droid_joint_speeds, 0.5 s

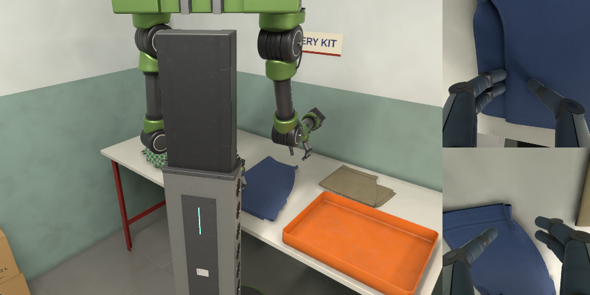R joints 18 11 78 40 -83 97, 543 -301 903, 0 0 -100, -47 -89 0, 56, tips 0 -37 145, 12 36 146, -12 36 146. L joints -41 -12 90 37 -68 100, 280 -22 822, 1 5 -100, -33 -94 -5, 32, tips 0 25 146, 12 -23 147, -12 -23 147. Torso joints 790. Base. Camera -1075 -331 1704, 87 24 -43, 25 -97 -2

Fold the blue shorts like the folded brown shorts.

[0.00, 0.00, 0.00, 0.00, 0.00, 0.00, 0.56, 0.000, 0.000, 0.000, 0.000, 0.000, 0.000, 0.000, 0.000, 0.000, -0.03, 0.01, -0.01, 0.00, 0.02, 0.02, 0.89, 0.000, -0.014, 0.000, 0.000, 0.014, 0.000, 0.000, 0.014, 0.000, 0.000, 0.000, 0.000, 0.000]
